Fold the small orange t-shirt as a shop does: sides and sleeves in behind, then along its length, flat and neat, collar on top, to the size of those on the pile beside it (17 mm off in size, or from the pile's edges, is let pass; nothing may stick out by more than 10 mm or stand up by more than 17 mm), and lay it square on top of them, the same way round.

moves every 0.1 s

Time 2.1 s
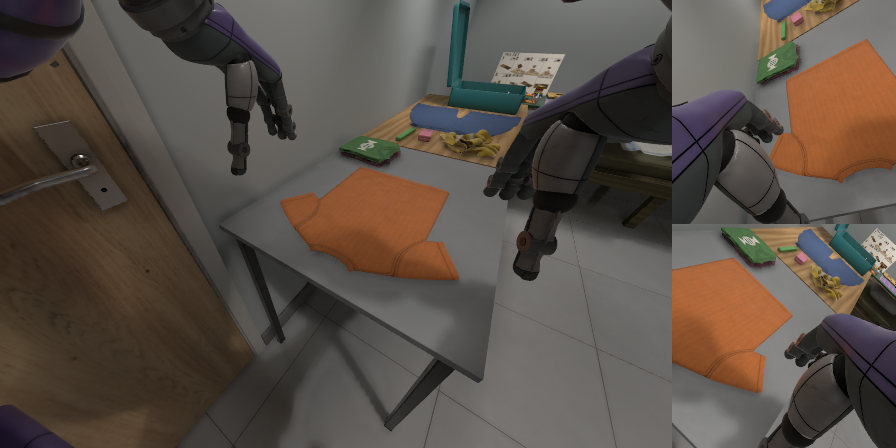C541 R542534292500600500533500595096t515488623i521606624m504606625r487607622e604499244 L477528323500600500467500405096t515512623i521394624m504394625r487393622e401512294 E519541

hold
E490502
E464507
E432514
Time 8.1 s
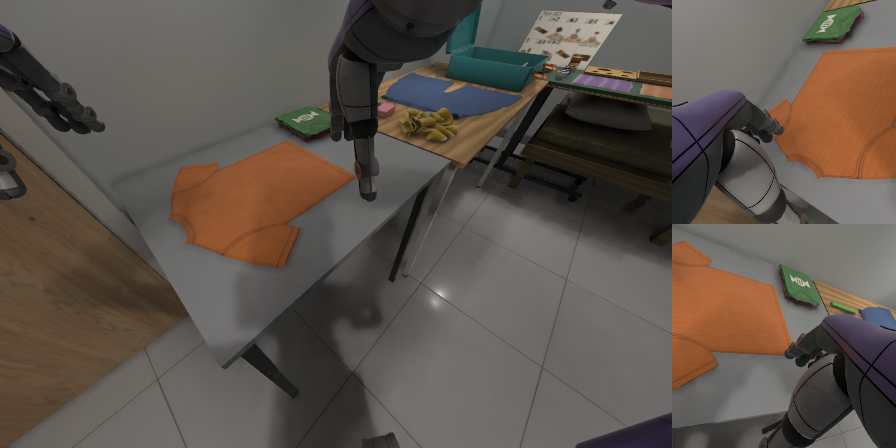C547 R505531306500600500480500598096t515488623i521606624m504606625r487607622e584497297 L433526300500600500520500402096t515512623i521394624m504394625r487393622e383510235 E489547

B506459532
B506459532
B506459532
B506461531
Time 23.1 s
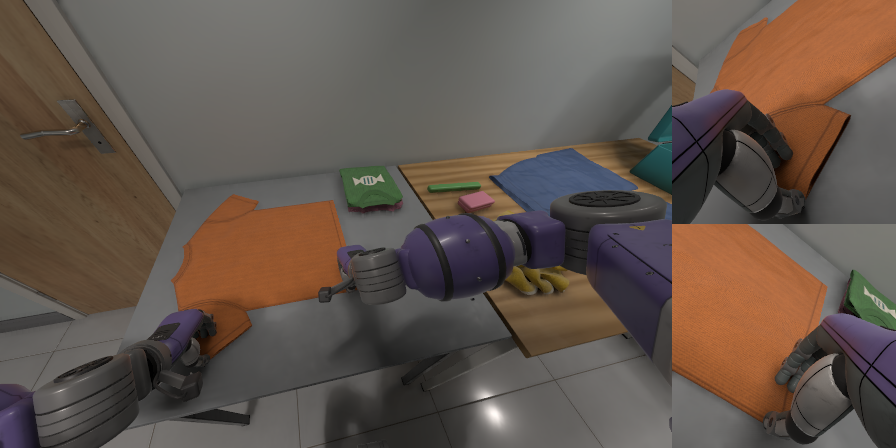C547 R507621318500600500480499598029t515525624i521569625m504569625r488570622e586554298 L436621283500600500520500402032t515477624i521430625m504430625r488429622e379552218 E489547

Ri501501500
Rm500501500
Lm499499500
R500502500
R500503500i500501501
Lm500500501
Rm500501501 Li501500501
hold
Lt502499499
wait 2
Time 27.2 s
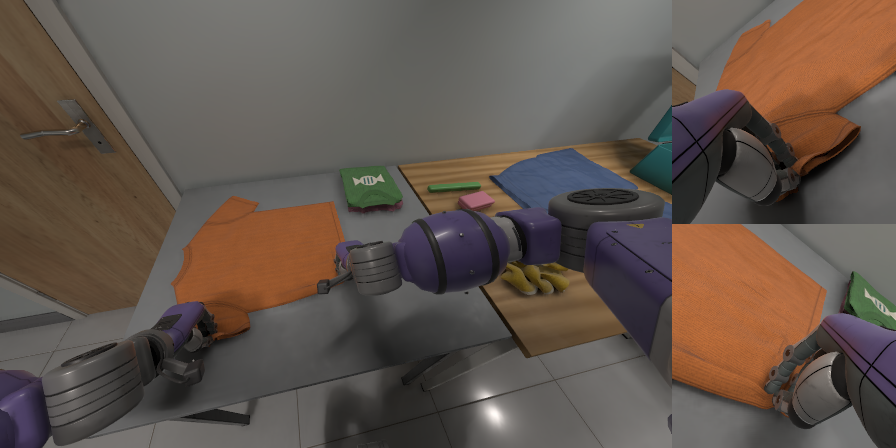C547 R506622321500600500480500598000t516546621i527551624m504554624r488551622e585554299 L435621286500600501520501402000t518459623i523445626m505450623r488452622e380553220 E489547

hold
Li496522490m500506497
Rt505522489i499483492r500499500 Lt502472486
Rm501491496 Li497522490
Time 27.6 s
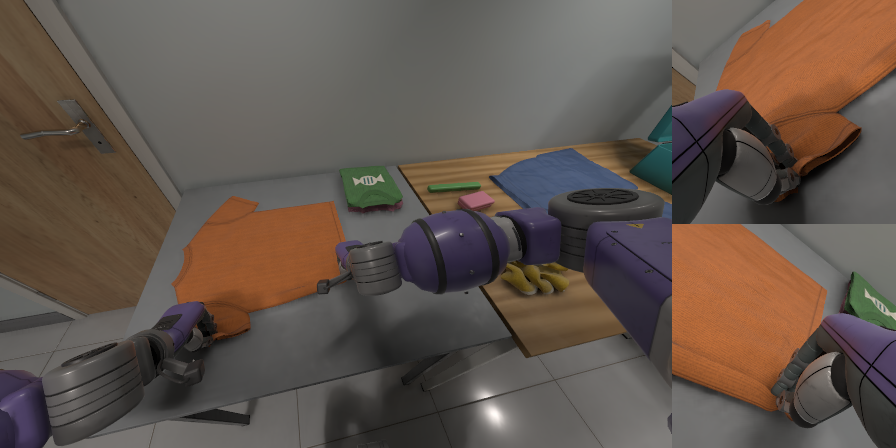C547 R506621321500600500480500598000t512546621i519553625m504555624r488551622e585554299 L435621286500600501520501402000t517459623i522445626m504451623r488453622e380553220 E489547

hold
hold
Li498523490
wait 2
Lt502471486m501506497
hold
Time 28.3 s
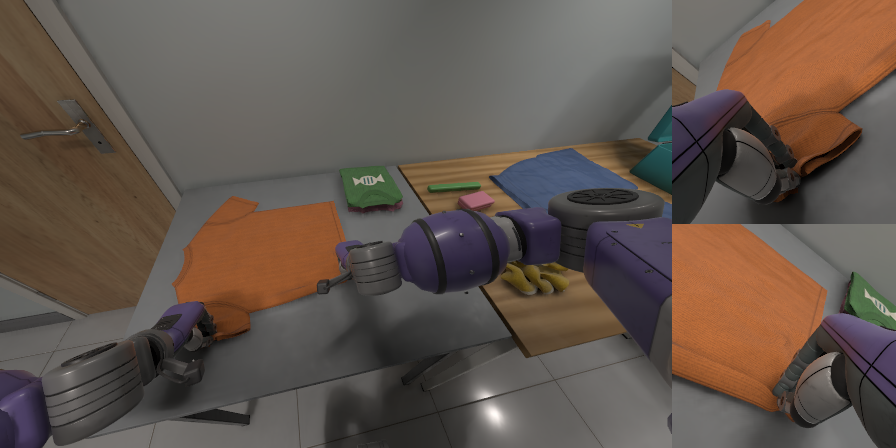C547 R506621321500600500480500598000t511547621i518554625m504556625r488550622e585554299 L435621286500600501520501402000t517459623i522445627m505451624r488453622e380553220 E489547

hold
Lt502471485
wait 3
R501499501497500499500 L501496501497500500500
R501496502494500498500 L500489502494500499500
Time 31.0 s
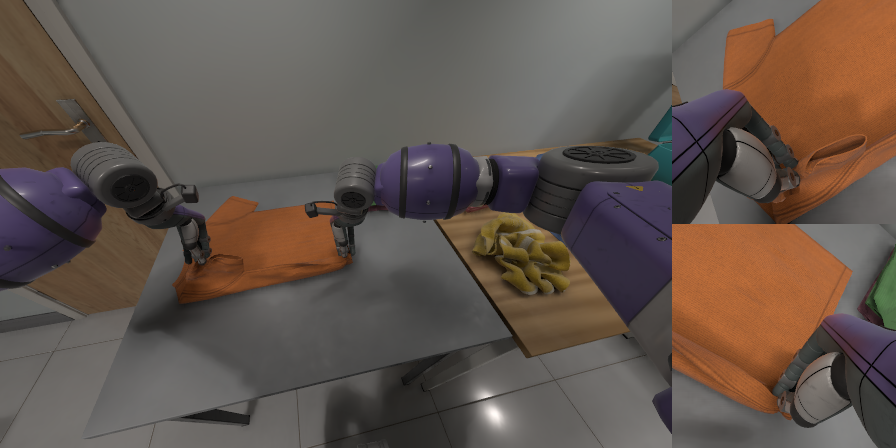C547 R504613331508591460482541590000t511547621i518554625m504556625r488550622e576543306 L429599319508591460518459411000t517459623i522445627m505450624r488453622e388548253 E489547

hold
hold
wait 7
R500499503499500500500 L498500508499500499500
R499499507498500500500 L497500516
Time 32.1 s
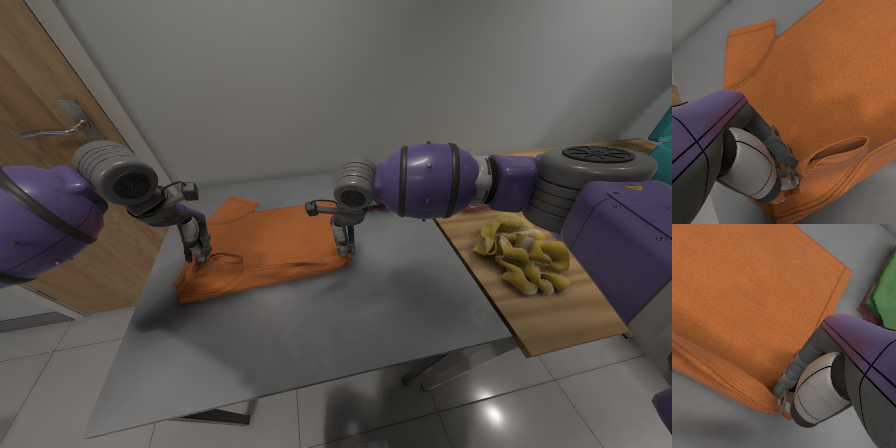C547 R504613332508591459482542589000t511547621i518554625m504556625r488550622e576543306 L428599321509591459518458411000t517459623i522445627m505450624r488453622e389548254 E489547

R498499508 L496502520498500500500
R498500507498500499500 L496504522498500500500
R498502507498500499500 L496507522498500500500
R498503507498500500500 L496509522
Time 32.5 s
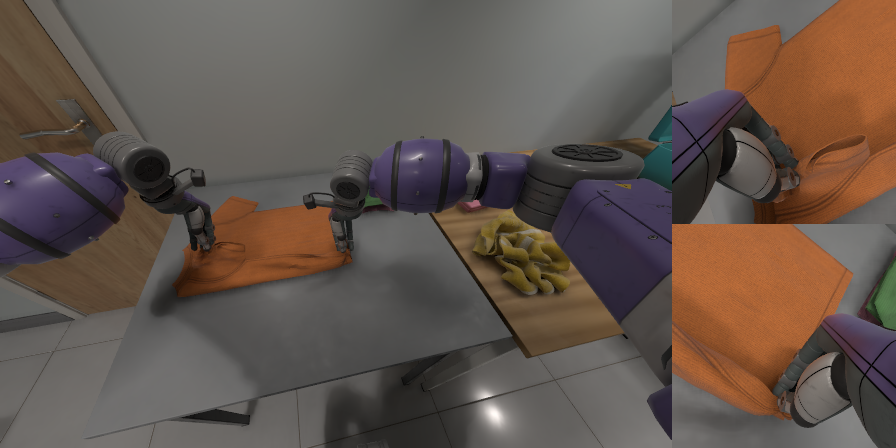C547 R504613335509590457483544588000t511547621i518554625m504556625r488550622e573543307 L427601330509589456518455412000t517458623i522445627m505450624r488453622e394549261 E489547

R499503507498500500500 L495511522499500500500
R499504507 L495513522499500500500
R499505506 L496515519499500500500
R499505505499500499500 L497516517
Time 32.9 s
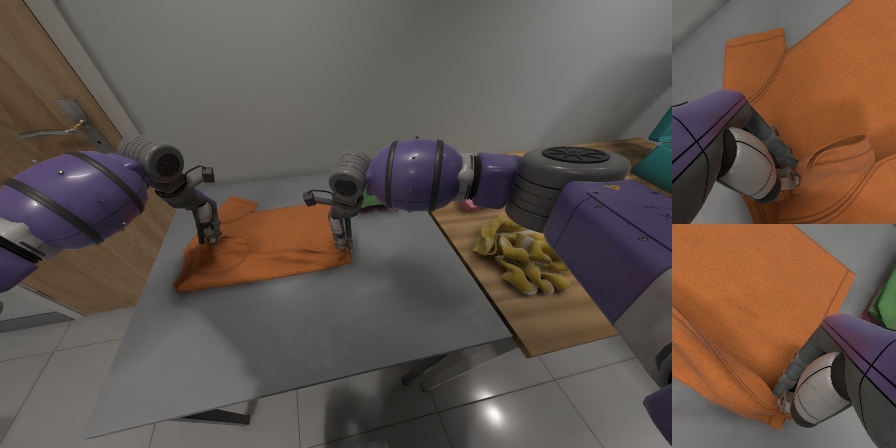C547 R503615338509589455483546587000t511547621i518554625m504556625r488550622e571544307 L425607339509588454518453413000t517458623i522445627m505450624r488453622e400551267 E489547

R499505504 L497517514500500500500
R499505503 L497517511
R500505503 L498517508500500500500
R500504502 L500516505
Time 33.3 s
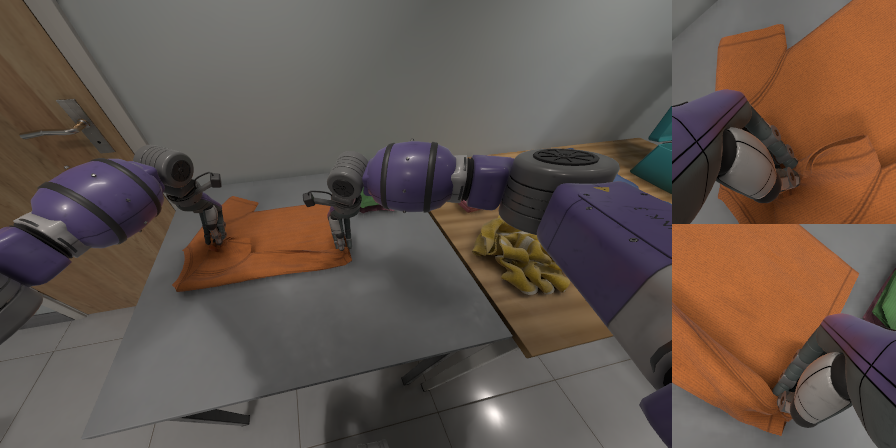C547 R503617339509588454483547587000t511547621i518554625m504556625r488550622e569545308 L424614343509588454517453414000t517458623i522445627m505450624r488453622e405553271 E489547

R500504501 L500514503
R500503500 L500511501
R500502500 L499506500
hold
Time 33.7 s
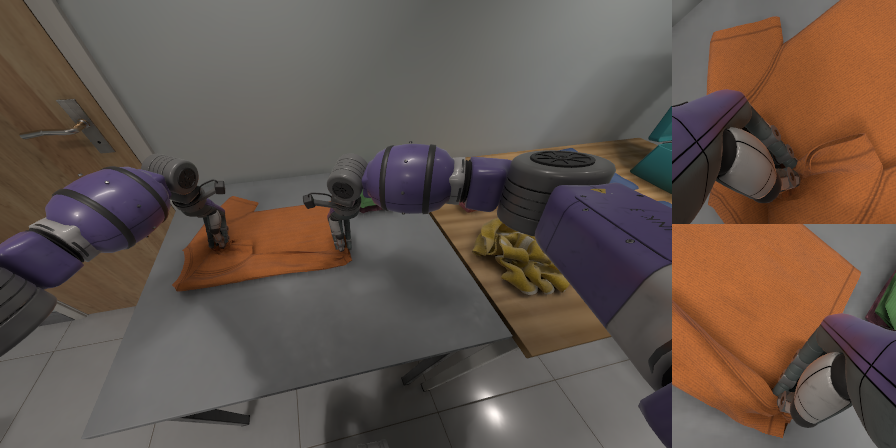C547 R503618339510589455483546587000t511547621i518554625m504556625r488550622e569546308 L424618344509588454518453413000t517458623i522445627m505450624r488453622e407555272 E489547

L500500500
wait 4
R500500500499500500500
hold
hold
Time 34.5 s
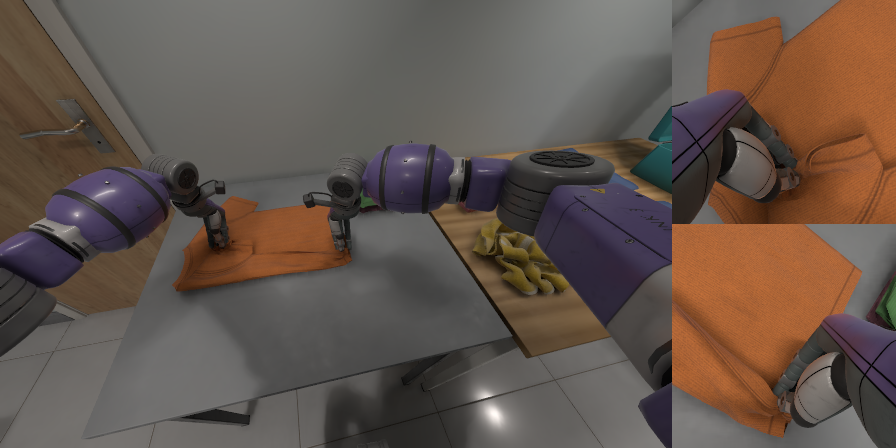C547 R503618339509588454483547586000t511547621i518554625m504556625r488550622e569546308 L424618344509588454518453413000t517458623i522445627m505450624r488453622e407555272 E489547

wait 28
L500500498
L500501497
R500501500 L501501496e496497498
L501501495
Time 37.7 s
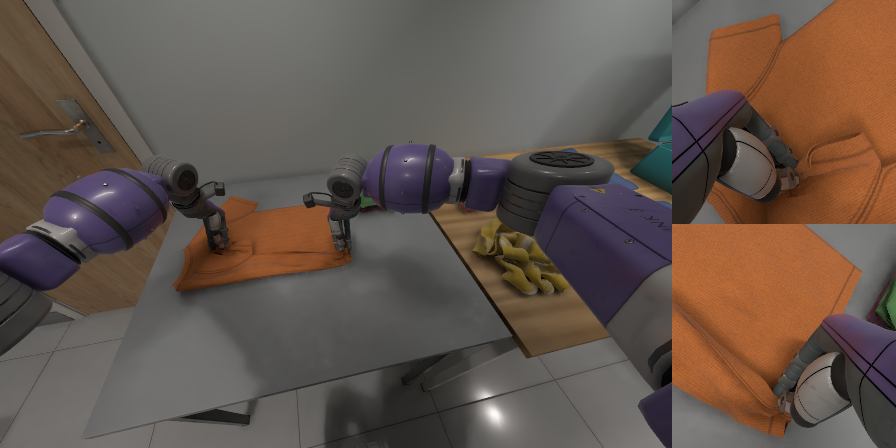C547 R503618339509588454483547586000t511547621i518554625m504556625r488550622e569546308 L424618342509588454518453413000t517458623i523445627m505450624r488453622e406555271 E489547

R500501500 L501501496
R500501500 L501501496
hold
hold
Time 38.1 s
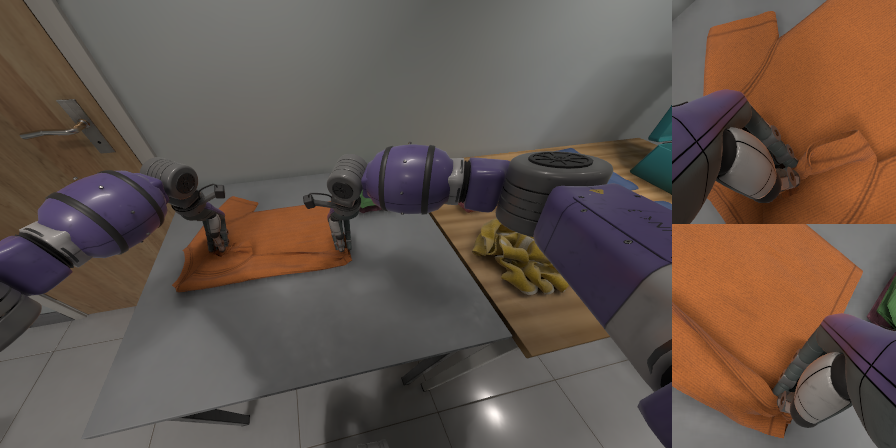C547 R503618339509588454483547586000t511547621i518554625m504556625r488550622e569546308 L425618341509588454518453413000t517458623i523445627m505450624r488453622e405555270 E489547

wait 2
R500499501t507519491i502483493m500491496 L500500501t501474487i497521490m499506497
R500499502t506508497i502491496m500495497r499504500 L499499502t500485494i498513494m499501499r499496500
R499499503t504492502i502503499m500502499r499510500 L499499503t498503500i499496499m499491501r499488500
R499499503t503489503i500504500m500501500r500508500 L499499503t498504501i500500499m500494502r500493500
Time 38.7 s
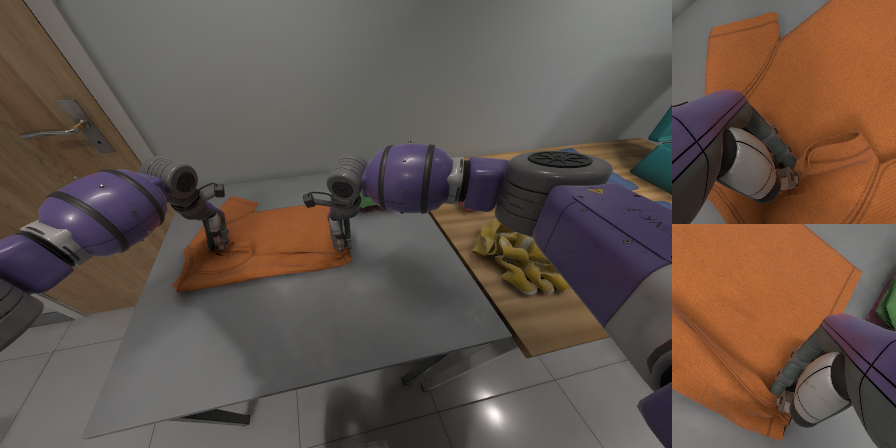C547 R503618340509588454483547586000t512546621i521554625m504557625r487554622e568546308 L424618342509588454518453413000t517458623i522443627m504448624r487448622e405555270 E489547

Rt504482504i500510501m500506500r500508500 L500499502t498512502i499495499m500489502r501492500
R500499502t502490503i500506501m500503501r500504500 L500498502t499507501i499498499m500496500r500497500
R500498502t500492501i500507500m500506500r500507500 L500498503t500509501i500493500m500493500r500492500
R499498503t500499500i500501500m500502500r500503500 L499499503t500501500i500498500m500499500r500497500
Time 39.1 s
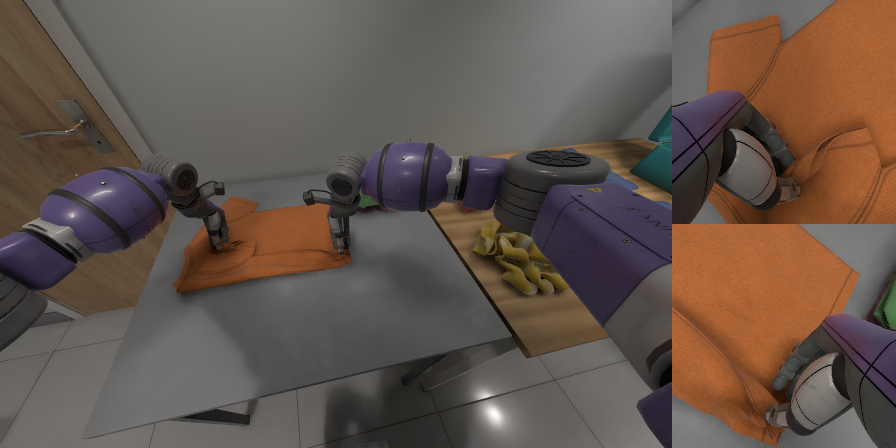C547 R503618341509588454483547586017t515531625i521563625m504562626r487562622e568546308 L424618343509588454518453413013t515468625i521440625m504439625r487440622e406554271 E489547

R499499503t500496500i500504500m500505500r500505500 L499499502t500506500i500494500m500494500r500493500
R499499502t500499500i500501500m500501500r500501500 L500499502t500501500i500499500m500498500r500498500
R500499502t500495500i500505500m500505500r500505500 L500499503t500506500i500494500m500493500r500493500
R500499502 L500499503
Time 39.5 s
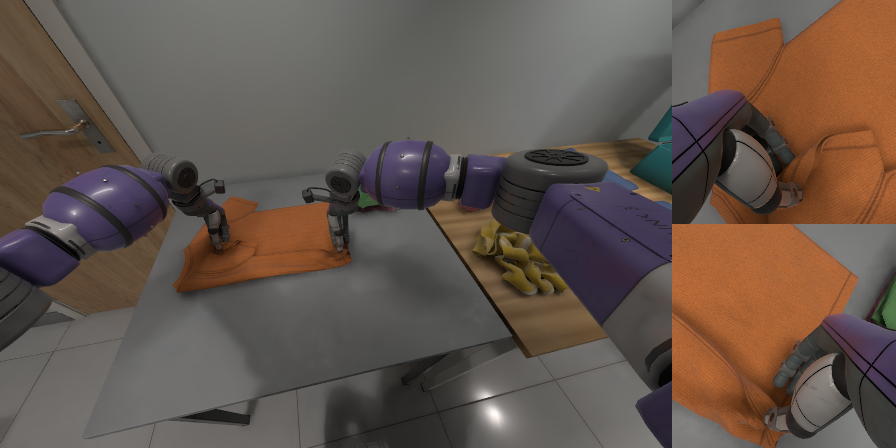C547 R502617342510588454483547586023t515528625i521566625m504566625r487566622e567546308 L424617344509588454517453413022t515472625i521435625m504434625r488434622e407554272 E489547

Li500496500
Lm500499500
R500500500
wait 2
R500496500 L500500499501500500500t500501500i500499500
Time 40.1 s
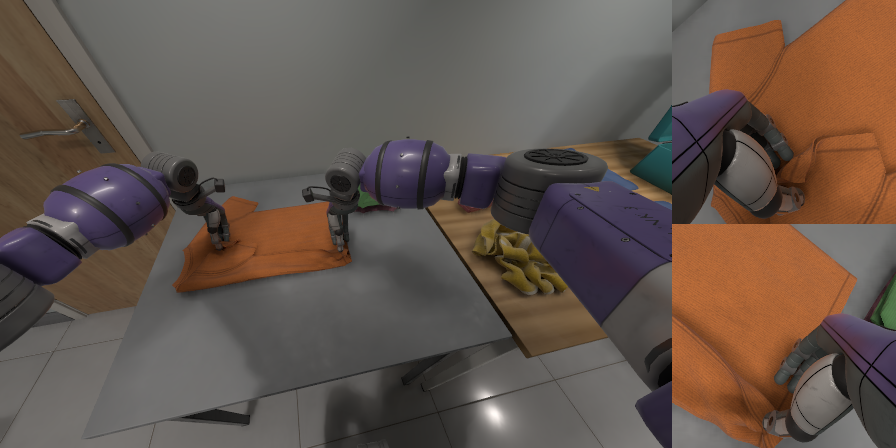C547 R502617342510588454483547586029t515525625i521569626m504569626r487570622e567546308 L424617344509588454517453413029t515475625i521431625m504430625r488430622e407554272 E489547

R500491499 L500500499504500501500t500502500m500499500r500499500
R500485498 L500500499507500502500i500499500
R501482498 L501500498509500502500t500502500i500498500m500498500r500498500
R501484497 L502500497511500502500
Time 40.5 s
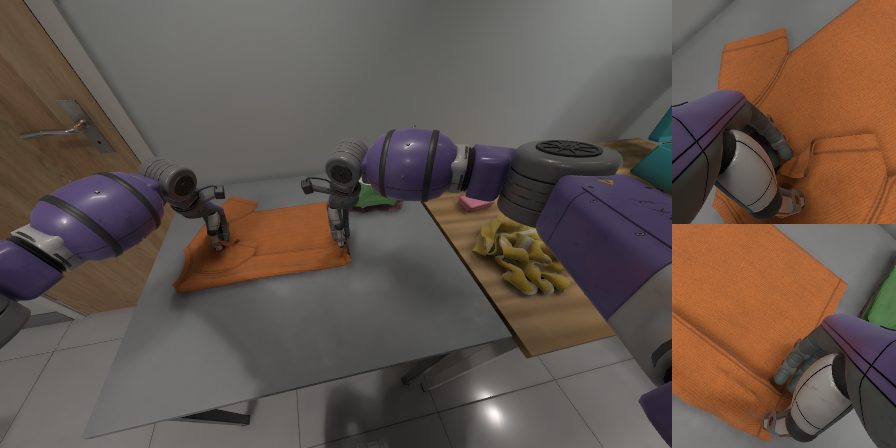C547 R502610342509588454483547587029t515525625i521569626m504569626r487570622e568543308 L424617344507593464519464409033t515477625i521429625m504429625r488428622e403555268 E489547

R501489496 L502500497512500502500t500502500i500498500m500498500r500498500
R501494492 L502500497513500502500t500502500i500498500m500498500
R502498488 L502501497513500502500r500498500
R504500481 L502500497512500502500t501502500m500498500
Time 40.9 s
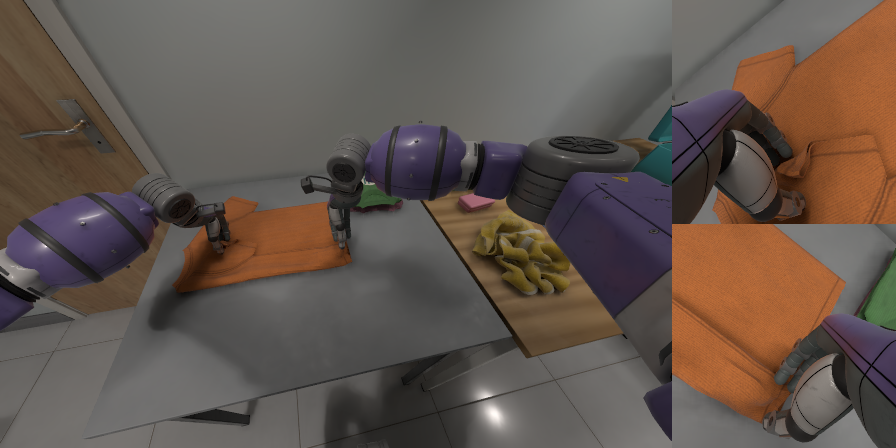C547 R503608337509588454483547587029t515525625i521569626m504569626r487570622e571541308 L425617343503598483520483403037t514479625i521427625m504427625r488426622e397557260 E489547

R505500476 L502500498510500502500i500499500
R506500474 L502501498507500502500i500499500r500499500
R505500474 L501501499505500501500t500501500
R504500479
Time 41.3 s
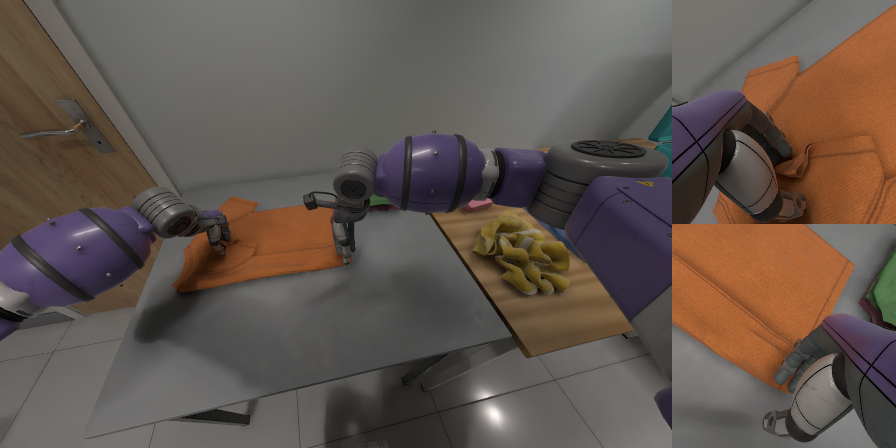C547 R505608326509588454483547587029t515525625i521569626m504569626r487570622e577542306 L425618343501600493520493402039t515480625i521426625m504426625r487425622e394559256 E489547

R503501484e507497498 L500500501
R502503490 L499500503
R502506494 L499500504
R501509496 L499500504
